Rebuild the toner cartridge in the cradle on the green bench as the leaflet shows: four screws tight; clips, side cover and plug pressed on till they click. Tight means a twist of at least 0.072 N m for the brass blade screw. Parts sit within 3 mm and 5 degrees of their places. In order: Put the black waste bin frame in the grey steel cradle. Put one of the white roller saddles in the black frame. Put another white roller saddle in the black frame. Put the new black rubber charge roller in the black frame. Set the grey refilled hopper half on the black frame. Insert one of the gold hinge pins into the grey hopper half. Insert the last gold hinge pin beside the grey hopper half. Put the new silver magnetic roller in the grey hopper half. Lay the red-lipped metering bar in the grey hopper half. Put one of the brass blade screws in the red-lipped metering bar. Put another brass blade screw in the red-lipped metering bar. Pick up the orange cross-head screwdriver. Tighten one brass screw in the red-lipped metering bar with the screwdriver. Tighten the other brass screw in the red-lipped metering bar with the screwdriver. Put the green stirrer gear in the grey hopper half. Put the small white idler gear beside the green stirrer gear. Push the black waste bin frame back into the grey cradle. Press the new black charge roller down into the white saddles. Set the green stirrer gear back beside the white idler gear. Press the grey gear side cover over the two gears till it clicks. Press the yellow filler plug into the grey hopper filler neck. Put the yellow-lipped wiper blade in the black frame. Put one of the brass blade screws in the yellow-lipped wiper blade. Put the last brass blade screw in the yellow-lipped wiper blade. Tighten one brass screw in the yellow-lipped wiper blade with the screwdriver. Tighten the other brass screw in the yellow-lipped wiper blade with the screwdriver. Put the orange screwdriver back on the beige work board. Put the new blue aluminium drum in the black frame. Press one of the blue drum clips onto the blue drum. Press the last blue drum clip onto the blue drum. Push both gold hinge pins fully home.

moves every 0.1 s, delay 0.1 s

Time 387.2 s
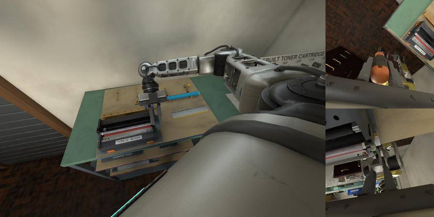C552 R494599306518564425597501524019e554549336 L406537250500600500579500561033e384508186 E462551

hold
hold
R500505500
R500509500
R499511499
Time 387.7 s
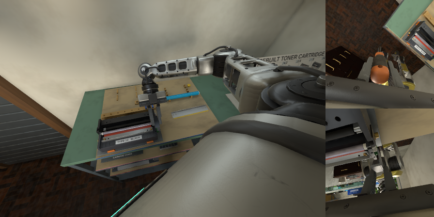C552 R494601306518564426597501524019e554550336 L406537250500600500579500561033e384508186 E462551

R499510499
R499509499
R500507500
R500504500
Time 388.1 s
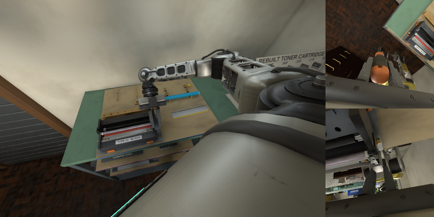C552 R494605306518564425597501524019e553551336 L406537250500600500579500561033e384508186 E462551

R500502500
hold
hold
hold
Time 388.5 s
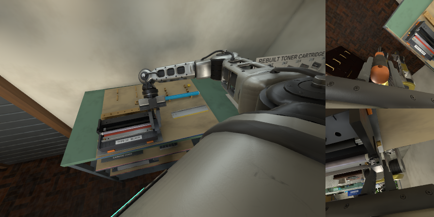C552 R494606306518564426597501524019e553552336 L406537250500600500579500561033e384508186 E462551

R500501500
R500503500
R500505500
R500505500
R500505500
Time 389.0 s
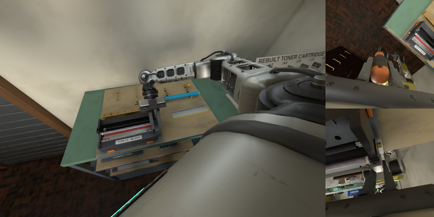C552 R494607306518564426597501524019e553552335 L406537250500600500579500561033e384508186 E462551

R500505500
R500505499
R500506499
hold
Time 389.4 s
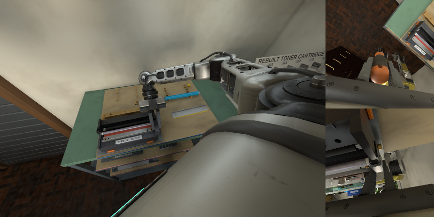C552 R494608306518564425597501524019e552553335 L406537250500600500579500561033e384508187 E462551

hold
R500506499
R500508498
R500509498
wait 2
